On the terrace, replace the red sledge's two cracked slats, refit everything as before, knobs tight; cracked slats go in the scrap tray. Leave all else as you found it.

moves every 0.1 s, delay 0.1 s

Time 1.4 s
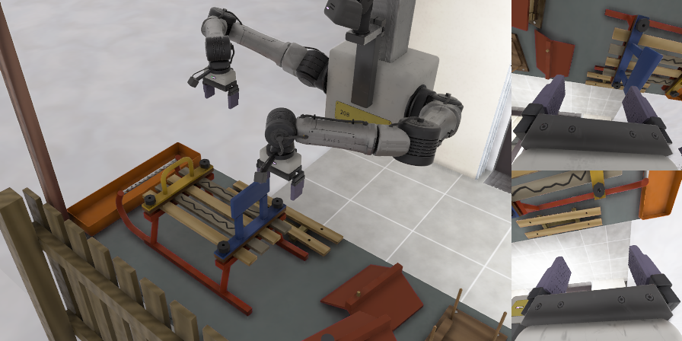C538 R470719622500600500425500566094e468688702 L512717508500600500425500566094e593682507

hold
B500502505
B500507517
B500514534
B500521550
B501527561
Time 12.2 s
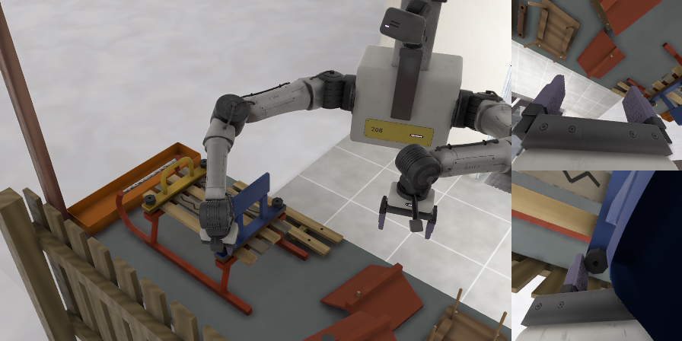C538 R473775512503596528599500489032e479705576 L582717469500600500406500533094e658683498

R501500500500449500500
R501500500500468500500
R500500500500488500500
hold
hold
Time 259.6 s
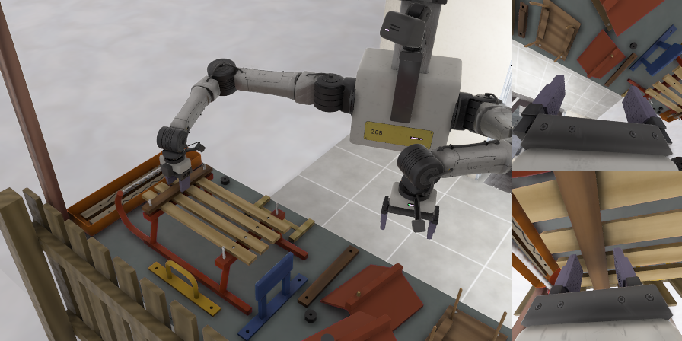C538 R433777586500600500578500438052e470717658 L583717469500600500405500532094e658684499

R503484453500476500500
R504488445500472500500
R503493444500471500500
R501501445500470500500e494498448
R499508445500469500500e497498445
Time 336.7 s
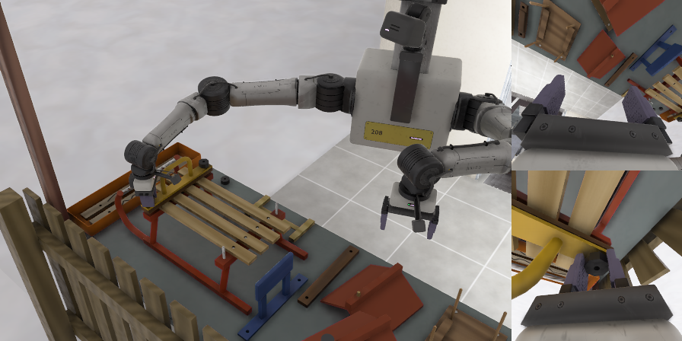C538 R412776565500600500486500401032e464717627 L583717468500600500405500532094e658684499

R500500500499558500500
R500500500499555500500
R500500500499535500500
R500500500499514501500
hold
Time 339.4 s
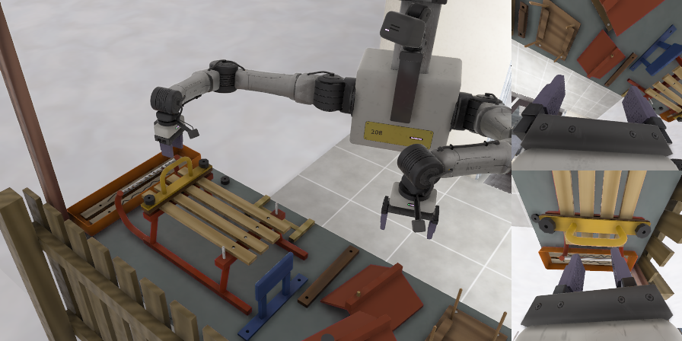C538 R433744591499600499457499410044e471716659 L583717469500600500405500532094e658684499

R534510539501483499500
R531520535501482499500
R526531528500483499500
R520538521500486499500
R513536513500490499500
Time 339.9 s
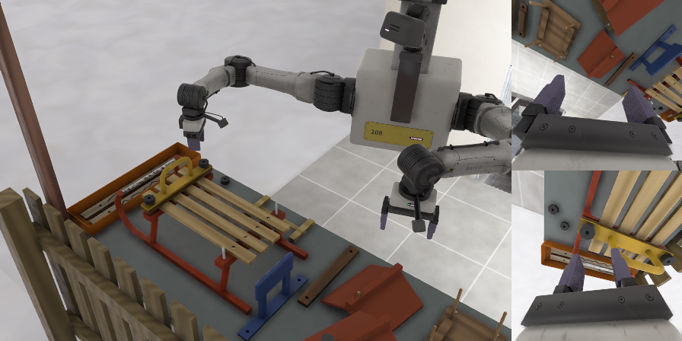C538 R449754608499600499486499401044e483723680 L583717469500600500405500532094e658684499

R507529507500493500500
R502517503
R500507501500499500500
hold
hold
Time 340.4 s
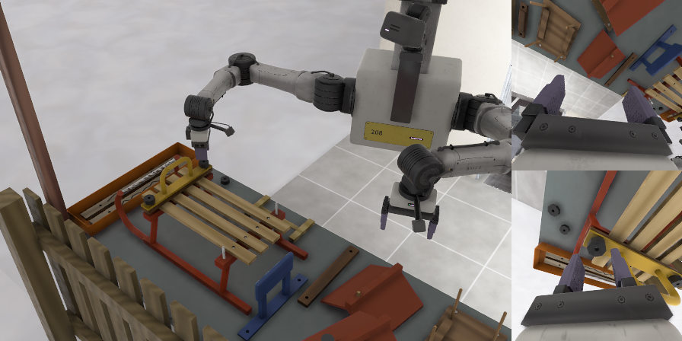C538 R452764611500600499495499400044e487723685 L583717468500600500405500532094e658684499

hold
R501500500
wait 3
R500505500
R500511500
R500519500500499500500
R500524500
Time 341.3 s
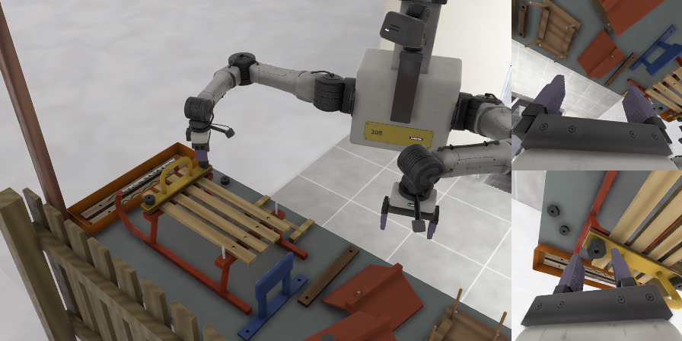C538 R452766611500600499495499400044e487723686 L583717468500600500405500532094e658684499

R500521500
R500514500
R500507500
hold
hold
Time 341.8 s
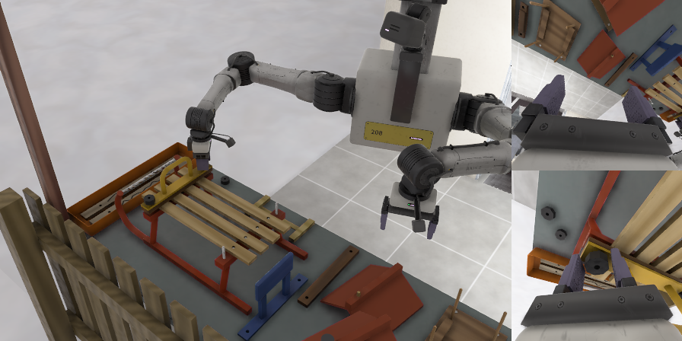C538 R452775611500600499496499400044e487723685 L583717468500600500405500532094e658684499

R500500500500500500479
hold
hold
hold
R500500500
hold
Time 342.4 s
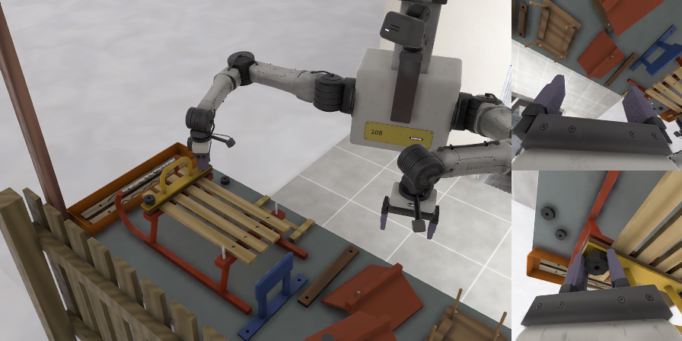C538 R452775611500600499496499400033e487723685 L583717468500600500405500532094e658684499

R500500500500502500500
R500500500500515500500e500504499
R500500500500529500500
R500500500500536500500
R500500500500535500500e500504499
R500500500500523499500
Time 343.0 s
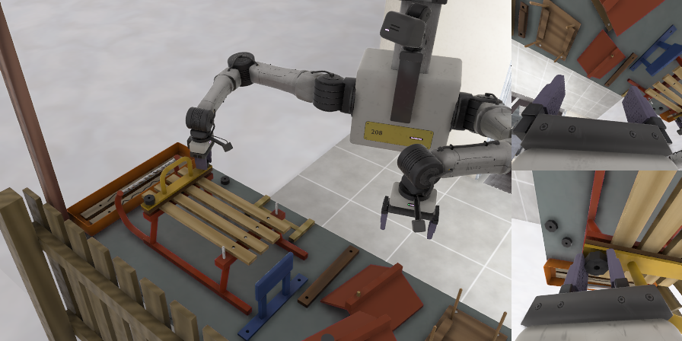C538 R452775611499600499465499406032e487723685 L583717468500600500405500532094e658684499

hold
hold
R500500500500503500500
hold
hold
R500500500500503500512
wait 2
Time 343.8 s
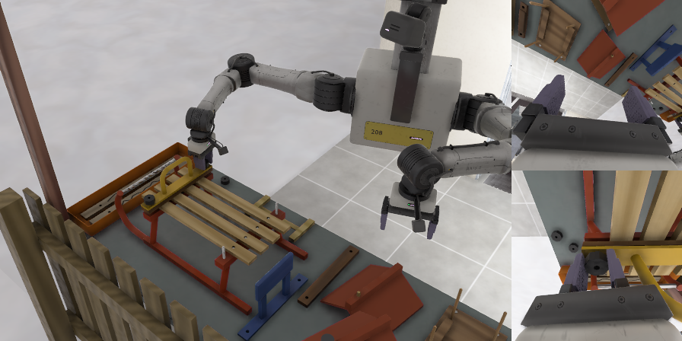C538 R452775611500600500448500414032e487724685 L583717468500600500405500532094e658684499

hold
hold
hold
R500499500500500500500
R500494500
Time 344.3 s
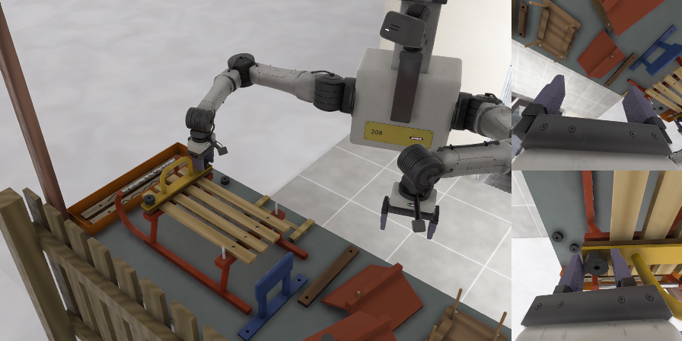C538 R452775611500600500446500416044e487724685 L583717468500600500405500532094e658684499

R501487499500499500500
R505483497500496500500
R512483494500490500500
R525485489500479500500
R536487483500470500508e496501494
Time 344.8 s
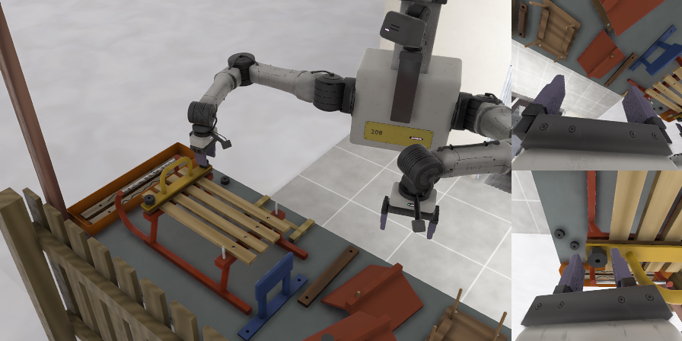C538 R456768609500600499455499411044e487724685 L583717469500600500405500532094e658684499

R542488479500464500500
R544489476500461500500
R544491475500460500500
R543492475500460500500e485496478
R542493474500461500500e482495472
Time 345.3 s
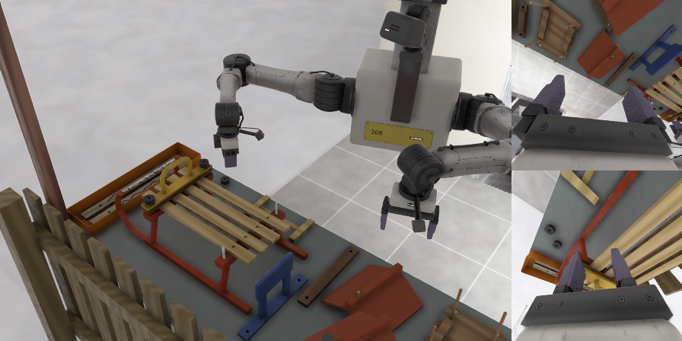C538 R478763597499600499521500402045e482722680 L583717469500600500405500532094e658684499

R541495472500461500500e480493466
R539498471501460499500e478493461
R535498470500460499500
R532503468500461500500
R529506465500461500500
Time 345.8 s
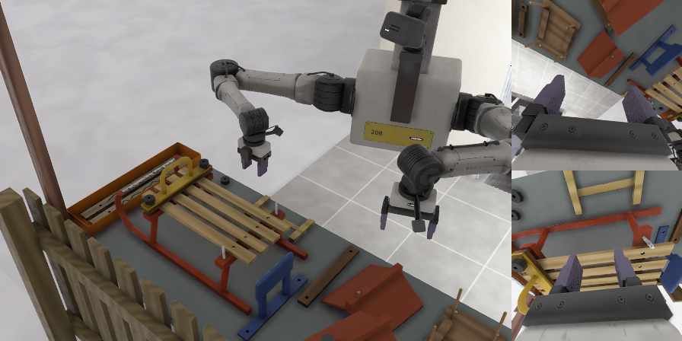C538 R497761582500600500581500441052e472718662 L583717468500600500405500532094e658684499

R526510463500461500500
R523512460500461500500
R523515460500460500500e494493441
R524516460500460499500e499492440
R527516460500461500500e501495440
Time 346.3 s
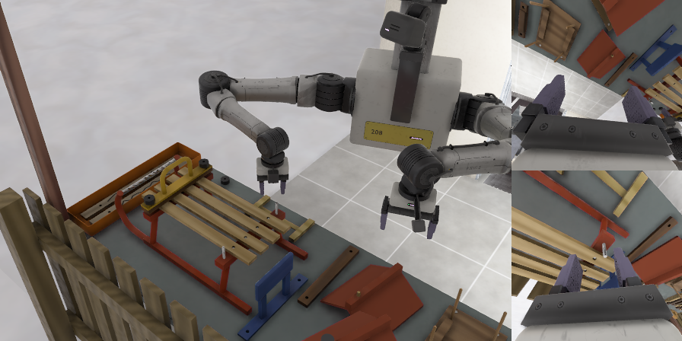C538 R510767561500600500599500510052e464714631 L583717469500600500405500532094e658684499

R530515462500461500500e506501440
R535514464499461500500e511501440
R537513467499460500500e513501444
R538512471500460500500e517503446
R537514474500461500500e519503450
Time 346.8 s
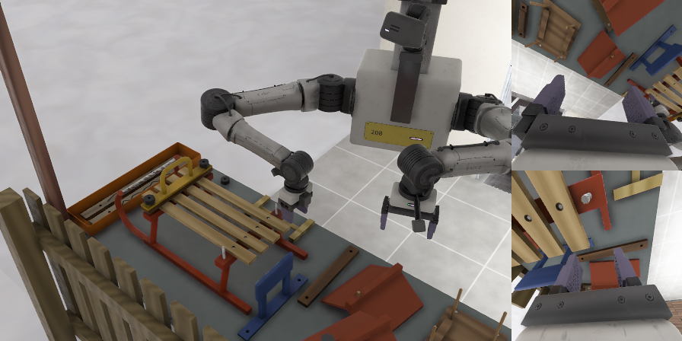C538 R527775542499600500568501573052e468713599 L583717468500600500405500532094e658684499

R536516476500461500500
R534519479500461500500
R530523482500461500500
R526525485500460499500
R521528488500460499500e519513475
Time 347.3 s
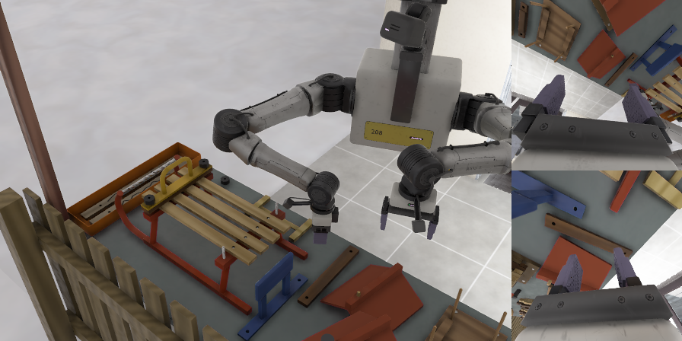C538 R545785530499600500502500600052e478717575 L584717468500600500405500532094e658684499

R518532490500461500500e517511478
R514535493499461500500
R510536495499462500500
R505531497500469500500
R502524498500477500500
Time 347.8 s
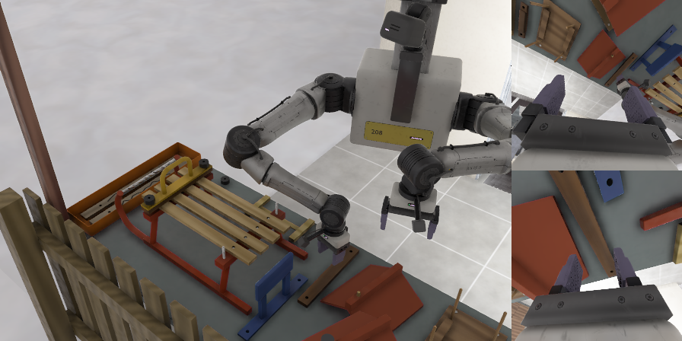C538 R553802526500600500437500578052e487724565 L584717468500600500405500532094e658684499

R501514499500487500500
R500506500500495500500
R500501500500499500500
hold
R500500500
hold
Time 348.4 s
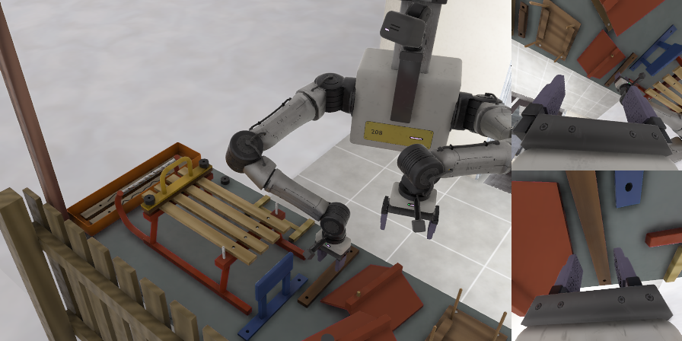C538 R553808525500600500425500566052e489728563 L583717468500600500405500532094e658684499

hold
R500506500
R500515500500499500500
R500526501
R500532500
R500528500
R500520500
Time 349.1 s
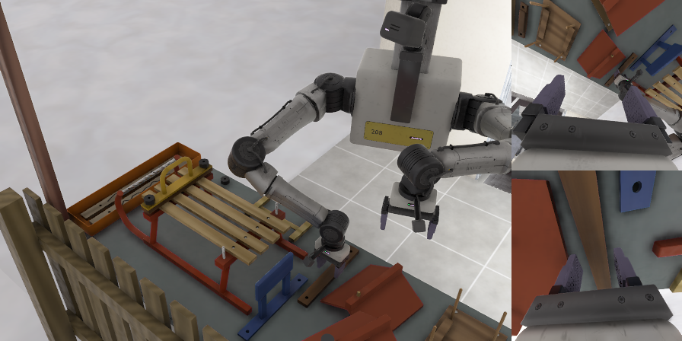C538 R553817525500600500425500566052e490734563 L583717468500600500405500532094e658684499

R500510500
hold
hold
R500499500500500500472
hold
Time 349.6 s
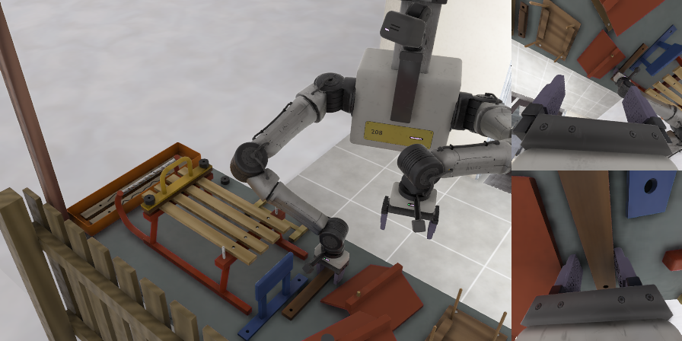C538 R553823525500600500425500566052e492737562 L583717468500600500405500532094e658684499

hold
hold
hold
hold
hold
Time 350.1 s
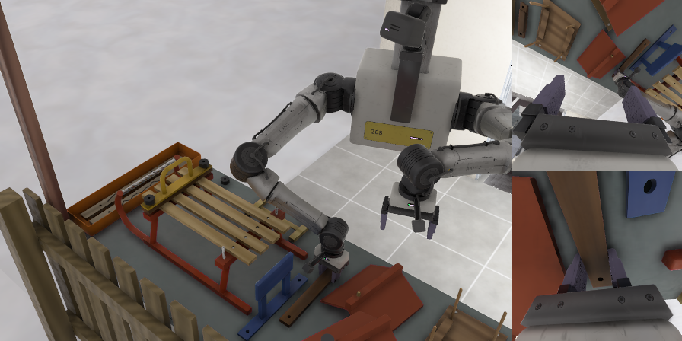C538 R553822525500600500425500566035e492737562 L583717468500600500405500532094e658684499

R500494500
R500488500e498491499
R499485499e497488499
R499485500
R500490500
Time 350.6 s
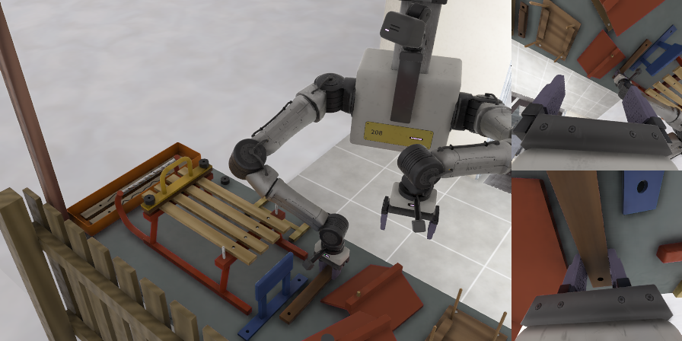C538 R553818525500600500425500566035e491734562 L583717468500600500405500532094e658684499

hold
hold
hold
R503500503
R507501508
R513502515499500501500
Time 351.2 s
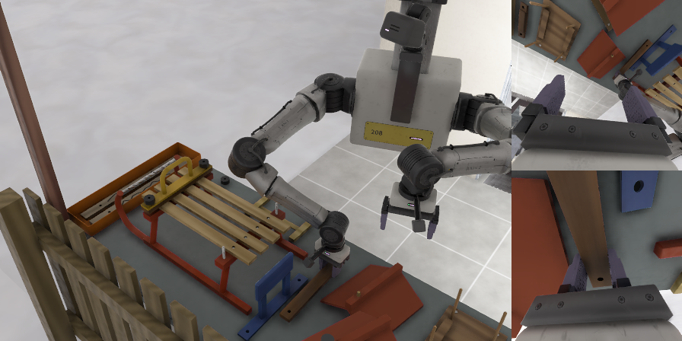C538 R553816526500600500425500566035e490733562 L583717468500600500405500532094e658684499

R518503521
R521503525
R521504525
R517507521
R512510515500500499500
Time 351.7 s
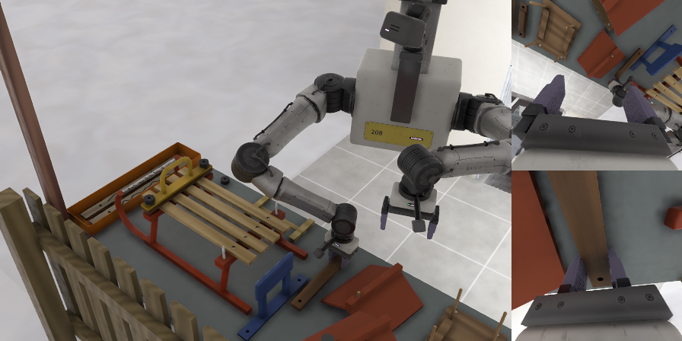C538 R562818536499600499425500566035e493737561 L583717469500600500405500532094e658684499

R506511507
R501510502
R499506500
hold
hold
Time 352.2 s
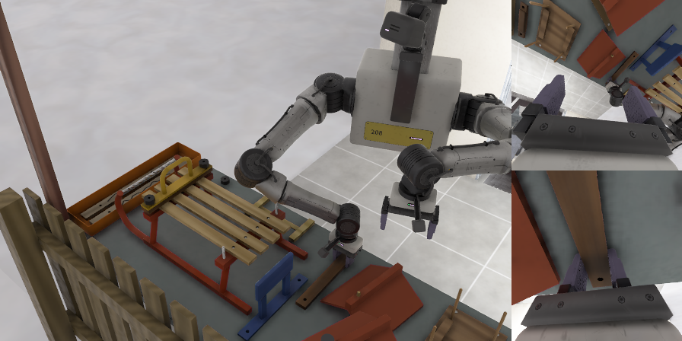C538 R566822540500600500425500566035e495741561 L583717468500600500405500532094e658684499

R500502500500500501517
hold
hold
hold
R500501500
hold
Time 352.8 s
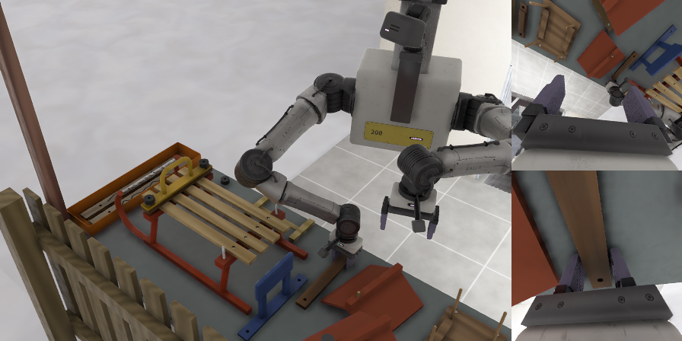C538 R566823540500600500425500566047e495742560 L583717468500600500405500532094e658684499

R498499498
R495498494
R489496487
R484495480e494487501
R480496476
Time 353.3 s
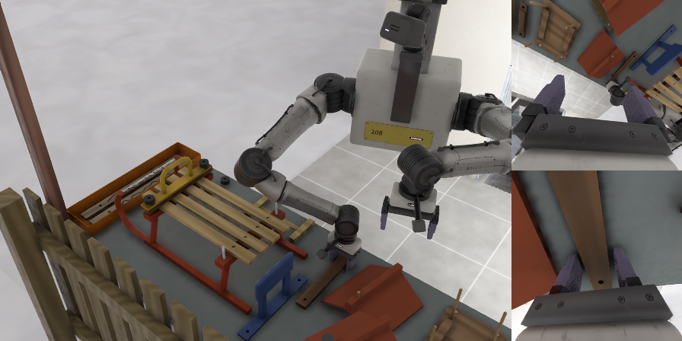C538 R564822538499600500425500566052e494740561 L584717469500600500405500532094e658684499

R478498474
R479500476
R482502479
R487502484
R493501491
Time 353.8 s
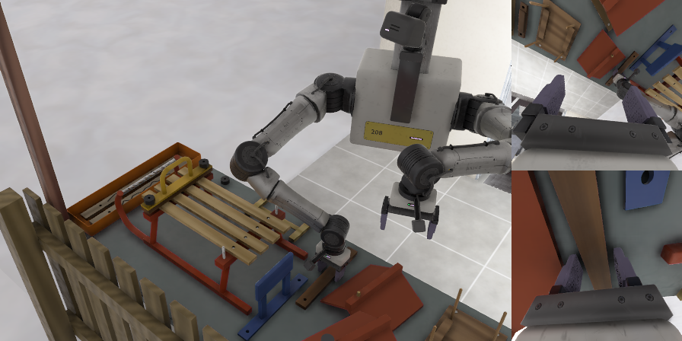C538 R553821526499600500425500566052e492736562 L583717469500600500405500532094e658684499

hold
R500500499
hold
R500500500
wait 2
R500502500
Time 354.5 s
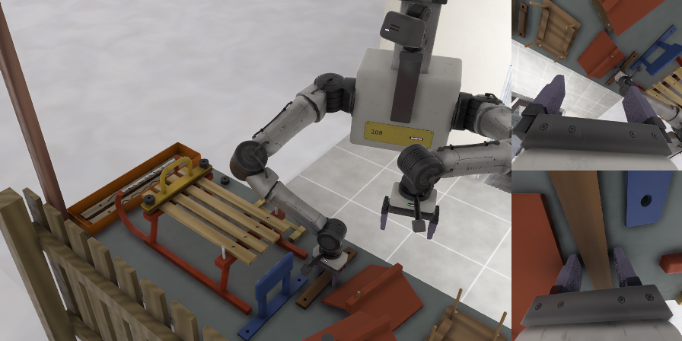C538 R551822523499600500425500566052e491735562 L583717468500600500405500532094e658684499

R500503500500500499472
hold
hold
hold
hold
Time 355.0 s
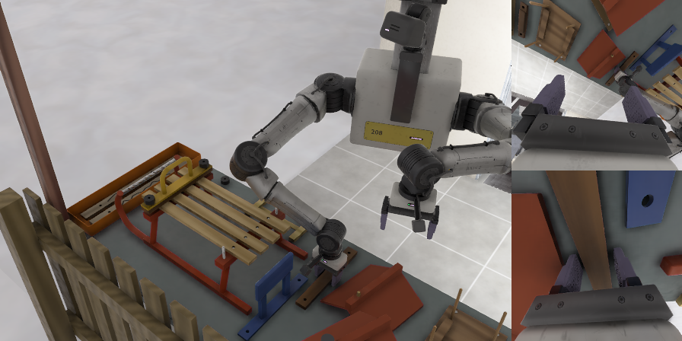C538 R551822523500600500425500566052e491736562 L583717469500600500405500532094e658684499

hold
hold
hold
hold
R500495500
R500488500
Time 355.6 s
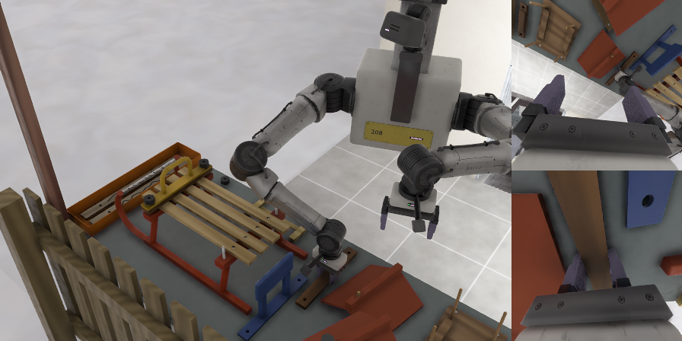C538 R551822523500600500425500566035e491736562 L583717468500600500405500532094e658684499

R500484500
R499485500
R500491500
hold
hold
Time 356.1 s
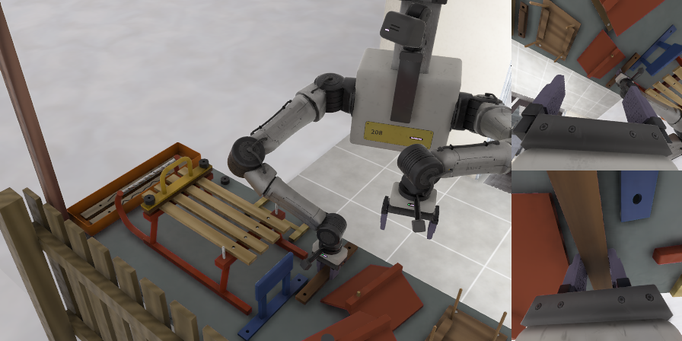C538 R551816524500600500425500566035e490732563 L583717468500600500405500532094e658684499

hold
R499494498
R499486495
R498473491
R496463488
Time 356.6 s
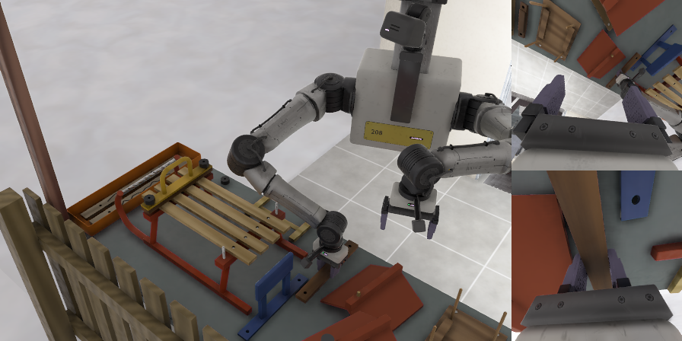C538 R551813522500600500425500566035e489731563 L583717469500600500405500532094e658684499

R493454487500499500500e495471501
R490451488e494468503
R487450490e492468506
R483451492
R477453496
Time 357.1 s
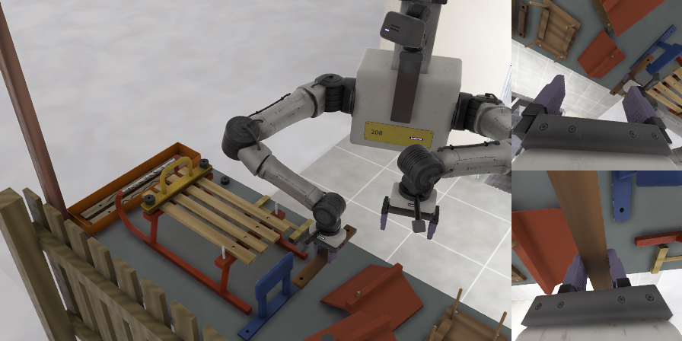C538 R546788517500600500424500565035e486716564 L584717468500600500405500532094e658684499

R471456500500499501500
R463465506
R458474512500500500500
R454484517
R452490520e479496542
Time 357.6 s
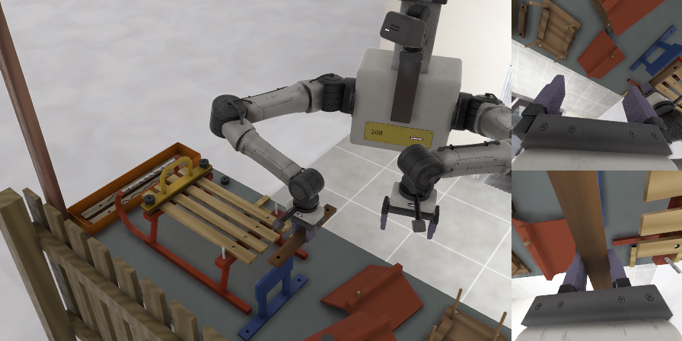C538 R528769520500600499424501565035e477707578 L583717468500600500405500532094e658684499

R451494521
R451496520500501500500
R451500520
R454503519500501501500
R463506516
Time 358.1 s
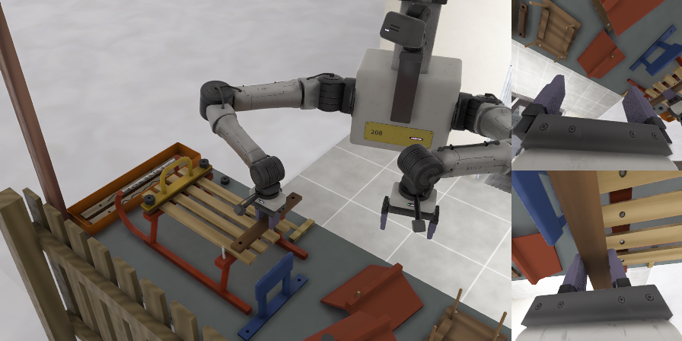C538 R502768531500600499424501565035e467707602 L583717468500600500405500532094e658684499

R474507511
R485505506500501500500
R494502502
hold
R500500500
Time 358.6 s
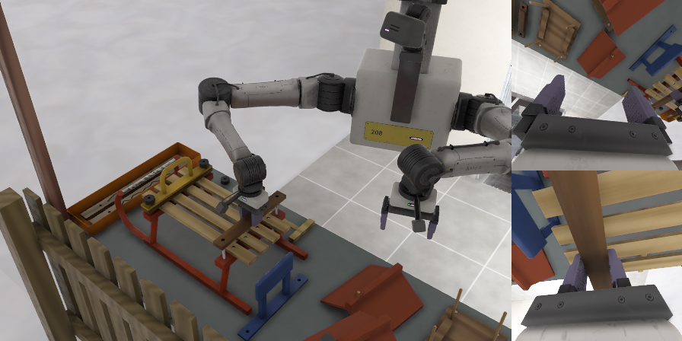C538 R493770535500600499425500566035e465710612 L584717468500600500405500532094e658684499

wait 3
R499503499501500500500
R499506499501499500500e501497496
R500508500
R500507500
R500507500
